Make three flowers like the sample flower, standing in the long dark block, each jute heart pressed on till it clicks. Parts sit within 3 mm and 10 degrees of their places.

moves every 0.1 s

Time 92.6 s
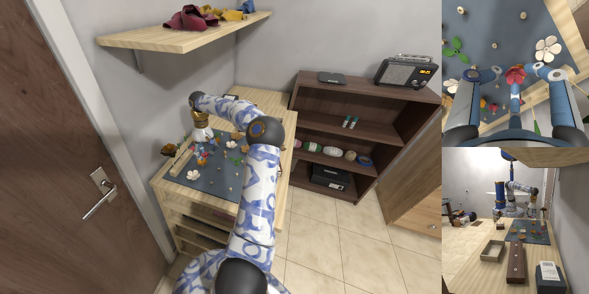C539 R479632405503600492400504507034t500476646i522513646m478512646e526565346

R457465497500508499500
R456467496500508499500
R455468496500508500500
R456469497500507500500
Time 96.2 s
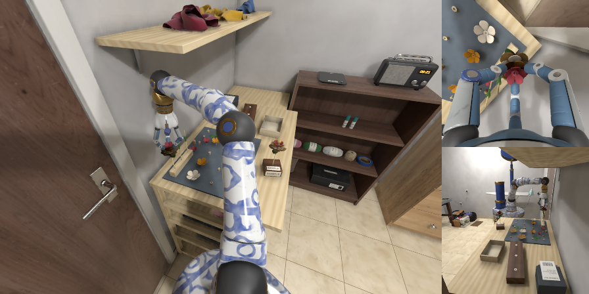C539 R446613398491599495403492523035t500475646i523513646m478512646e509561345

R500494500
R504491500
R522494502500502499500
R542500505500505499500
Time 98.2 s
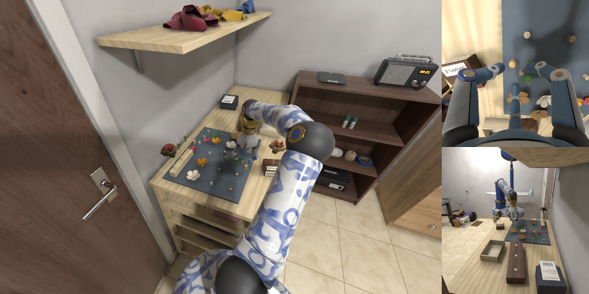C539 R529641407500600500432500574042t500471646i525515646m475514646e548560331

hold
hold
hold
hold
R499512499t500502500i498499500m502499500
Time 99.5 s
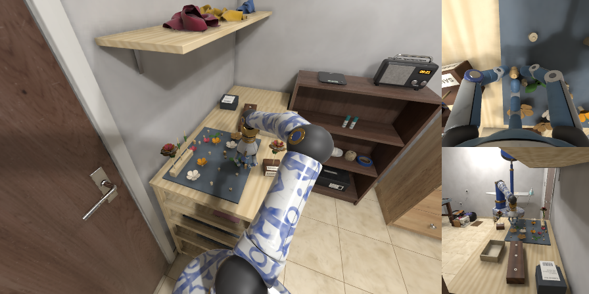C539 R529651407500600500433500574016t500482644i513508644m487507644e550563333

Rt500505498i493496497m507496497
Ri497498499m503498499
Rt500502500i498498499m502499499
hold
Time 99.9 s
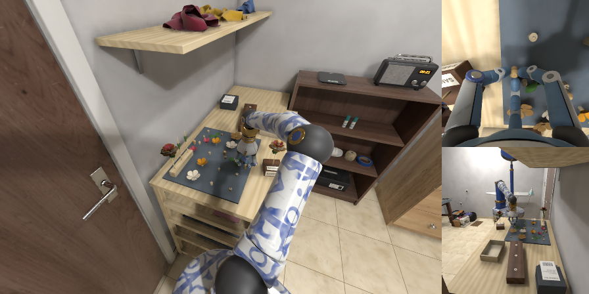C539 R529651407500600500433500574014t500483645i512507644m489507644e550563333

R500498500t500502500
R500497500m501499500
R500495500i498499500m502499500
R499492500
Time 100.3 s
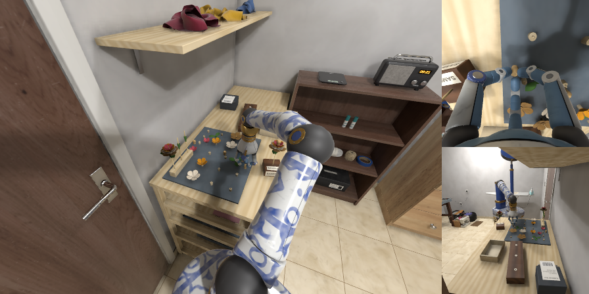C539 R529650407500600500433500574011t500484644i511506644m490506644e549563333

R497489500t500502500i498499500m502499500
R494486499t500501502i502501503m499501503
R482478498500504500500i501501503m499500503
R469470497500508500500t500502501i500500502m500500502
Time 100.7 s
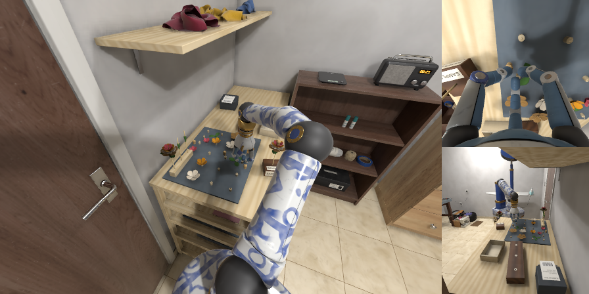C539 R524642406500600500436500577012t500485646i512507646m489506646e547560331

R460468497500510499500t500504501i497498501m503498501
R468478498500508500500t500504500i496498500m504498500e479488499
R485491499500504500500t500505500i496497500m504497500e489494499
R498498500t500505500i495497500m505497500
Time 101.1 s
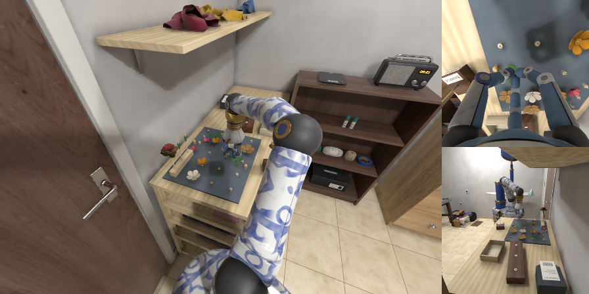C539 R513634406501600500443500582002t500491647i508504647m493504647e539555331

Rt500505500i496497500
Rt500502500i498499499m502499499
R502500500500501500500t500503498i495497497m505497497
R517503501500506500500t500500498i498499497m502499497
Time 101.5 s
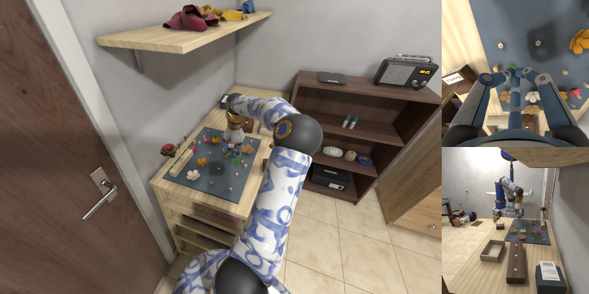C539 R514634406500600500444500583000t500492647i507504647m493504648e540555331

R534507503500512500500t500493499i505503499m495503499
R537512503500513500500t500488500i511506500m489506500
R528515502500512500500t500489500i511506500m489507500e517510501
R515513501500508500500m492505500e514510502
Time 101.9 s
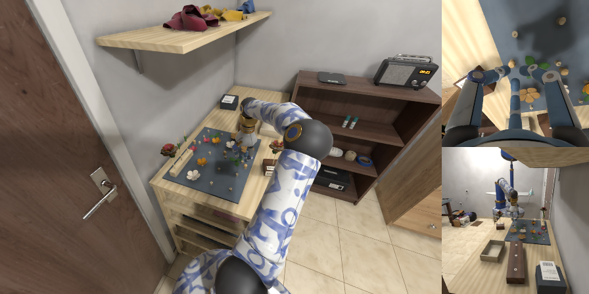C539 R528640407500600500461500592022t500480646i516509646m484509646e546558330

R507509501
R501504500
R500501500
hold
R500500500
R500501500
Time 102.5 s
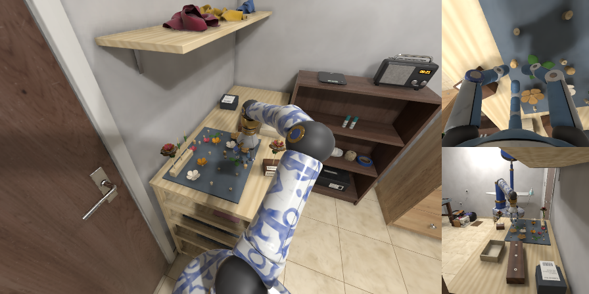C539 R529641407500600500462500592026t500479646i518510646m482511646e547559331

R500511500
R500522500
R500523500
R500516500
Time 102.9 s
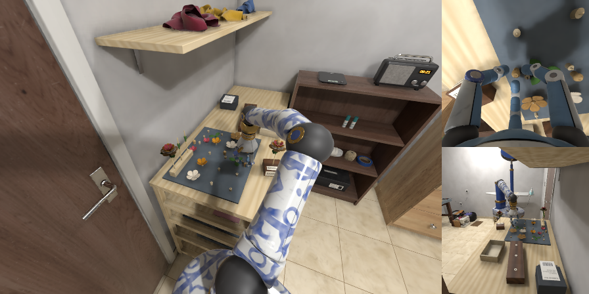C539 R529647407500600500462500592026t500479646i518510646m482511646e549562332

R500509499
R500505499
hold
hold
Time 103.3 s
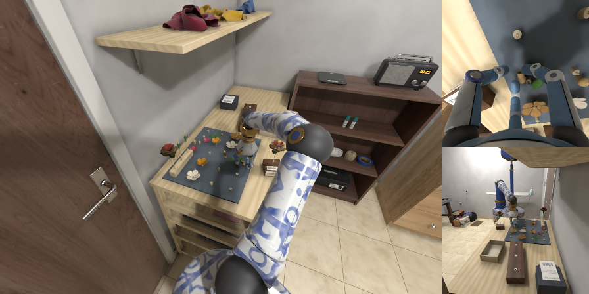C539 R529651407500600500462500592026t500479646i518510646m482511646e549563333

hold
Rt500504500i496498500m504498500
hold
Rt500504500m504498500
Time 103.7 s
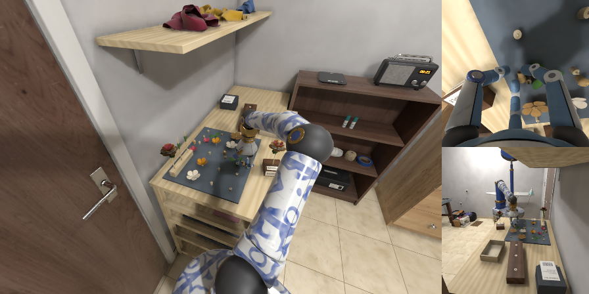C539 R529651407500600500462500592021t500482646i516509646m484509647e549563333

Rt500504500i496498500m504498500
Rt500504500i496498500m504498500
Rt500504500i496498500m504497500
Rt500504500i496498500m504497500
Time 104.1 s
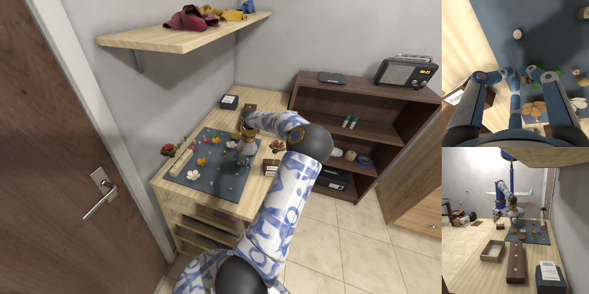C539 R529651407500600500462500592013t500486646i513507646m488507647e549563333

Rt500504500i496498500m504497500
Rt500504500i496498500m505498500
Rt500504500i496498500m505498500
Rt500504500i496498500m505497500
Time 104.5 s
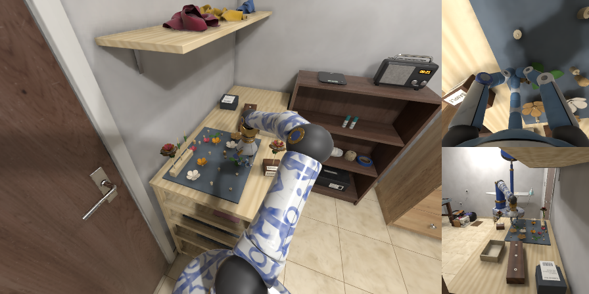C539 R529651407500600500462500592002t500491646i508505647m493504647e549563333

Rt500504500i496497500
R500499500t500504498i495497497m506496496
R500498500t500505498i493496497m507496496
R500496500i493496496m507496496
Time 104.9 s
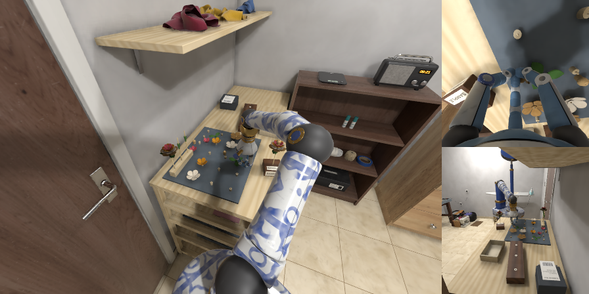C539 R529651407500600500462500592000t500492647i507504647m494504648e549563333

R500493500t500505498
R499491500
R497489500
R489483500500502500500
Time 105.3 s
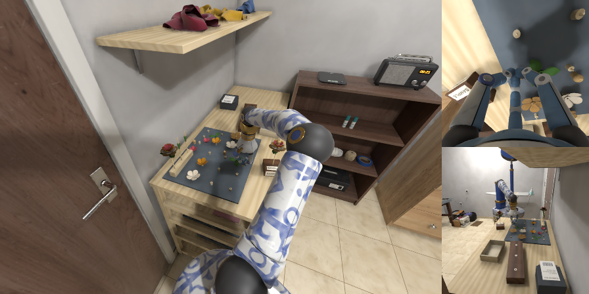C539 R529648407500600500462500592000t500493647i507504647m494504648e548561332

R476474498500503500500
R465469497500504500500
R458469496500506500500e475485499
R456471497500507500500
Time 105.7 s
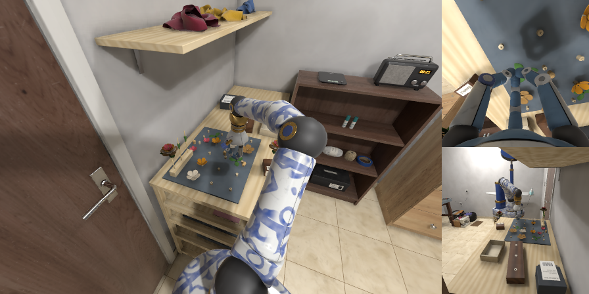C539 R517637406500600500466500594000t500493647i507504647m494504648e541556331

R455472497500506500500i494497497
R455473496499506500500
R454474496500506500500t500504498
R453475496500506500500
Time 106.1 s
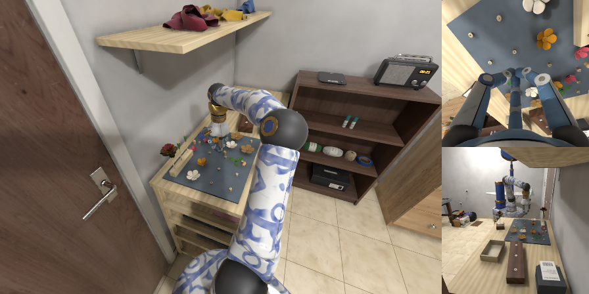C539 R495623404500600500477500597000t500493647i507504647m494504648e531552332

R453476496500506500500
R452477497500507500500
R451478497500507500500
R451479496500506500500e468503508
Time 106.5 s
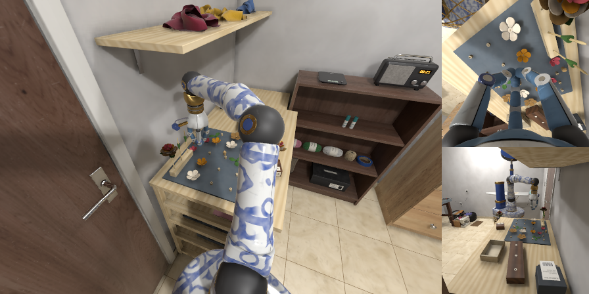C539 R474613402500600500487500599000t500493647i507504647m494504648e519553335

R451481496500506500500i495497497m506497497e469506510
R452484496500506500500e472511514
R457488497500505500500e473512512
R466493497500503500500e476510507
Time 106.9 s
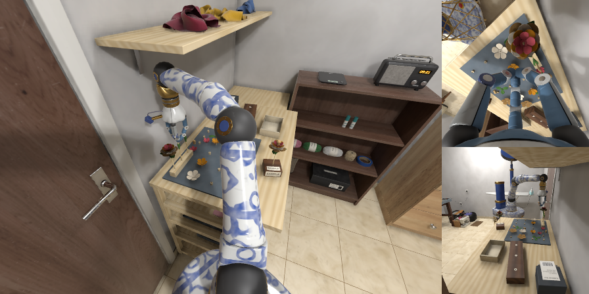C539 R456607401500600499494501600000t500493647i507504647m494504648e506557340

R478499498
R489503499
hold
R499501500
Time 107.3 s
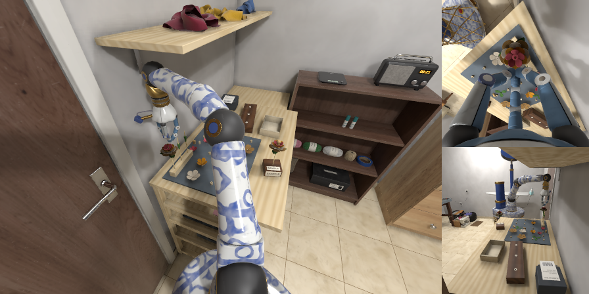C539 R448606400500600499496501600000t500493647i507504647m494504648e501558342

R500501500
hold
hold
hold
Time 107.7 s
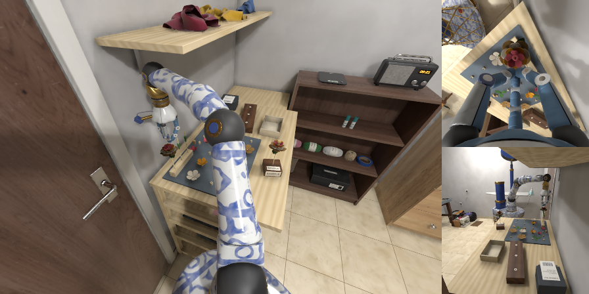C539 R448606400500600500496500600000t500493647i507504647m494504648e502558342

R512501507500502500500t500502498i496497497m505498497
R525504514500505500500t500496499i502501498m498502498
R536511520500510500500t500488499i509505499m490506499
R542518522501514500500t500486500i512507500m488508500e526506507
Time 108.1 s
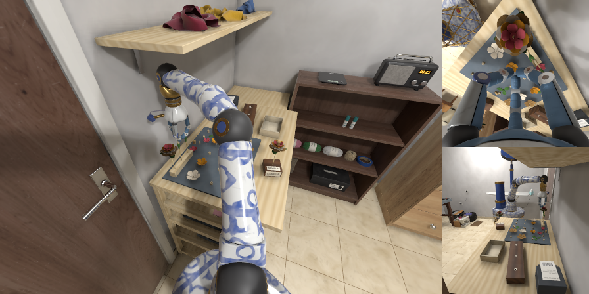C539 R459610406500600500507500600011t500485646i511506646m489507646e506559343

R544523523501516500500i510506501
R544524524500516500500t500496500m494503500
R543525523500516500500
R543526523500516500500m499500500
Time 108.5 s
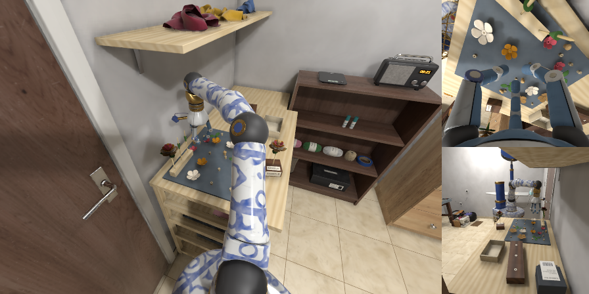C539 R476619415500600500527500596027t500478646i519510647m482511647e517563346

R542527522500516499500i499500500m500499500
R541528523501516499500i499500500e519519511
R541529522501517499500
R539530521501516500500
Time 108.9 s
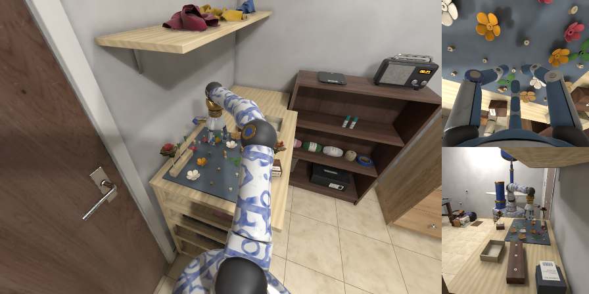C539 R496633426500600500553500585027t500478646i518511647m482510647e524571350

R530526517501512500500e513520510
R522521512500508500500e511518508
R513514507500504500500e507512505
R505508503
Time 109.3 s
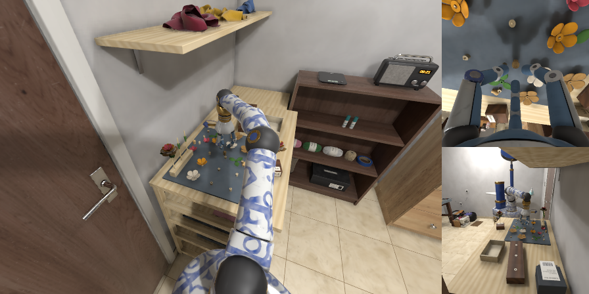C539 R505641431499600500561501579027t500478646i518511647m482510647e529579354

R501503501501500499500
hold
hold
hold
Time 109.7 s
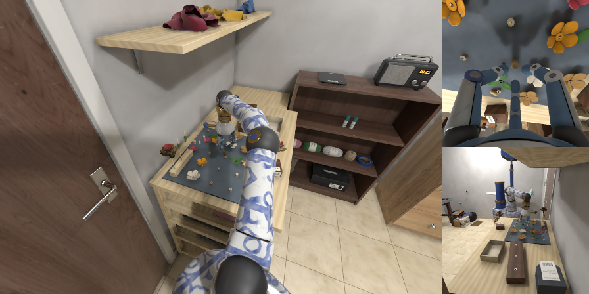C539 R505642431500600500561500579027t500478646i518511647m482510647e529579354

R500506500
R500512500
R501517501
R500518501
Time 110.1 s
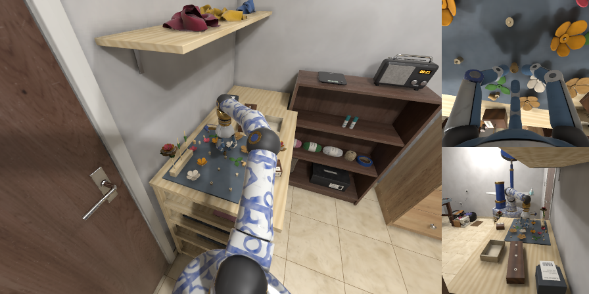C539 R505646431500600500562500579027t500478646i518511647m482510647e530580355

R500516500
R500512500
R500507500
R500504500
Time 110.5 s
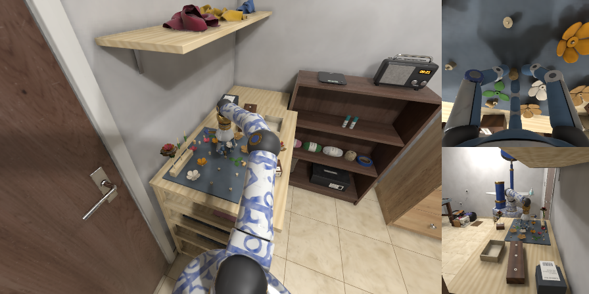C539 R505652432500600500561500579027t500478646i518511647m482510647e531582355

hold
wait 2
Rt500504500i495497500m504498500
hold
Rt500504500i495497500m504498500
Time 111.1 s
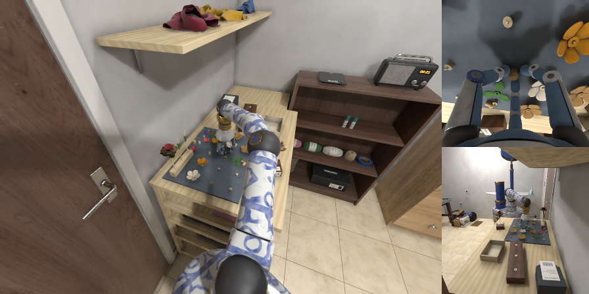C539 R505652432500600500561500579021t500481646i515509647m484509647e531582355

Rt500504500i495497499m504497500
Rt500504501i495497500m504497500
Rt500499500i495497500m501500500
Rt500502499i498499499m503498498
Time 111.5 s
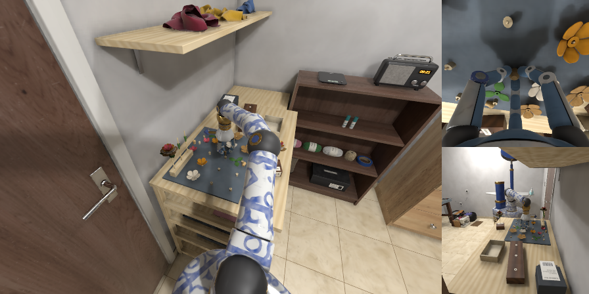C539 R505652432500600500561500579015t500484647i511507647m486508647e531582355

Rt500505497i494496496m507496496
Ri496498497m506496497
hold
hold
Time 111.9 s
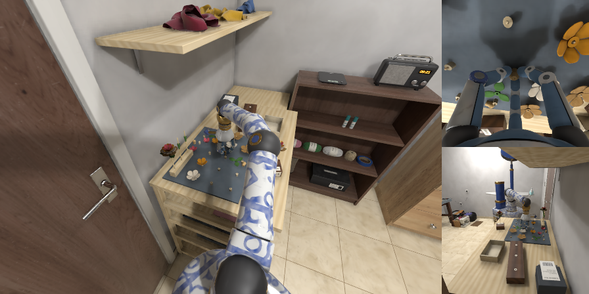C539 R505652432500600500561500579014t500484646i511506647m486508647e531582355

R500498499t500504499
R500496500
R500494500
R499492500
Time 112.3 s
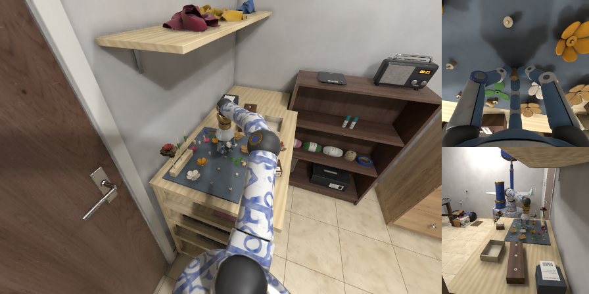C539 R505651432500600500561500579014t500484647i511506647m486508647e531582355

R498490499
R495486497500499500500
R486477492500495500500
R476468487500491500500
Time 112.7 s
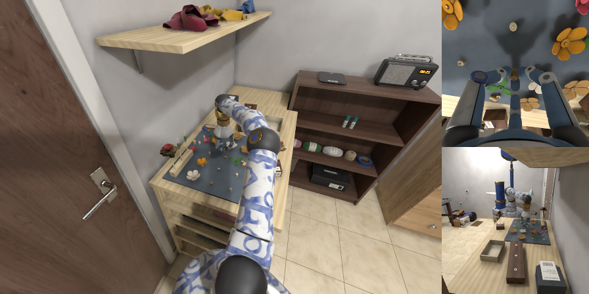C539 R502644430500600500559500581014t500484647i511506647m486508647e530579354

R470465483500488500500
R467466481499487500500
R465468480499486500500
R463470480499486501500t500505498i495496497m506496497
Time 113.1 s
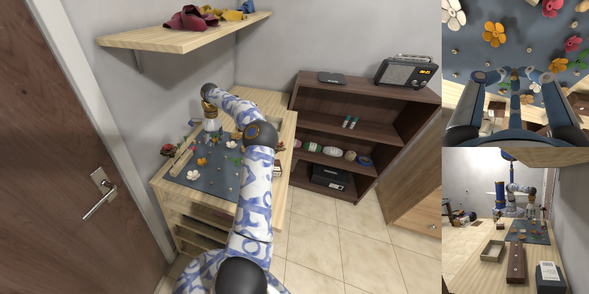C539 R488630422501600500543499591014t500484647i511506647m486508647e525570350

R463471479499485501500
R463472479500486500500t500505497i494496496m507496497
R462473479500486500500t500504498i496498498m505497498
R461474479499486500500
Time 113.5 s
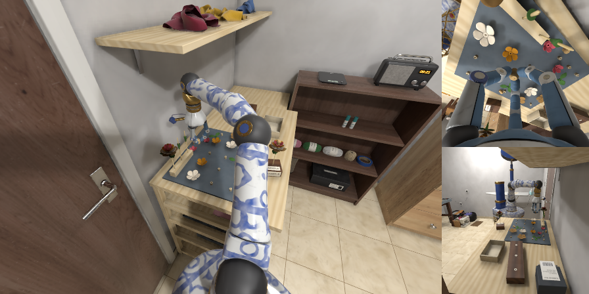C539 R471617413500600501522499598013t500484646i511506646m487508647e518565347

R461476478499486500500
R460477478500486501500
R463482479500487501500
R468487482499490500500
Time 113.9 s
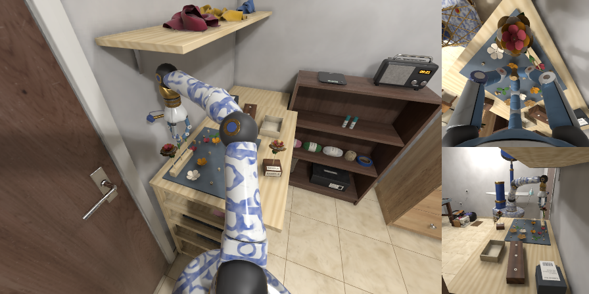C539 R455608403500600500501500600014t500484646i511506646m486508647e509562346

R478495488499494500500
R487501493
R495502497
R498502499
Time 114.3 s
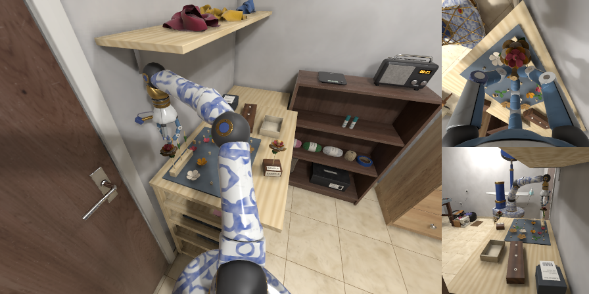C539 R448607400500600500496500600014t500484646i511506646m486508647e505563346

hold
hold
hold
R497500498
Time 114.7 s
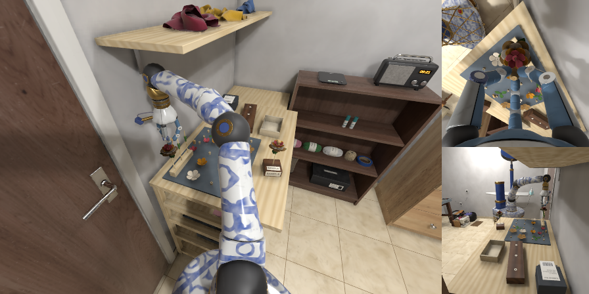C539 R448608400500600500496500600014t500484646i511506646m486508647e506563346

R494501497
R494502497
R496503498
R496504498
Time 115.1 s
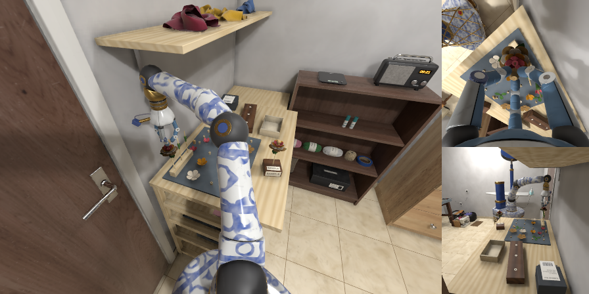C539 R445609398500600500496500600014t500484646i511506646m486508647e505563346

R496504498
R497503499e497498498
R499503500
R500504500
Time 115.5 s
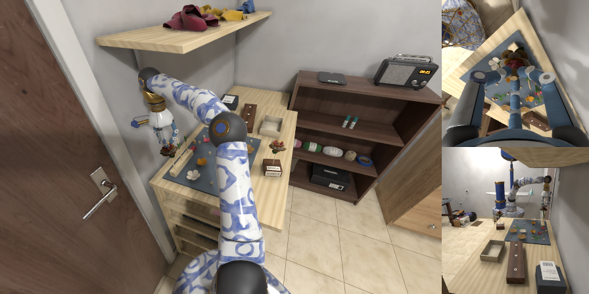C539 R444610398500600500496500600014t500484646i511506646m486508647e504562346

R501505500
R501505500
R500504499
R500503500
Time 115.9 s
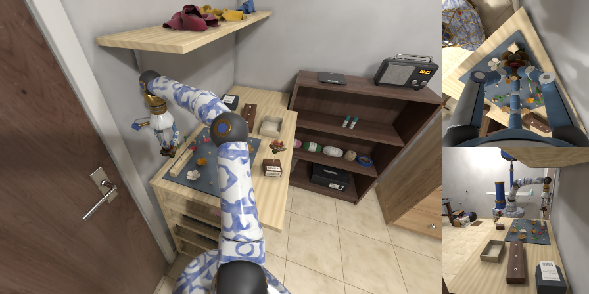C539 R444612398500600500496500600014t500484646i511506646m486508647e505563346

R500501500
hold
hold
Rt500502499i498499499m502498499
Rt500501500i499500500m501500500
